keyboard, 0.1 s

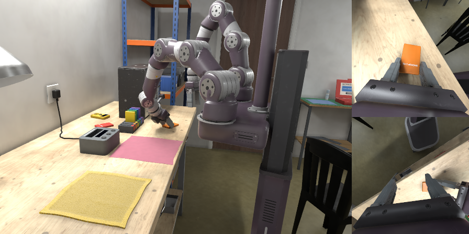R 111 281 1288, 8 100 -5, -53 0 -85, 76. L -30 390 1248, 45 71 55, 77 1 -64, 51. Base. Camera 562, 1 27 96, 100 -4 0

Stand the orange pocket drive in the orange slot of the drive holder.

L> r6 x10
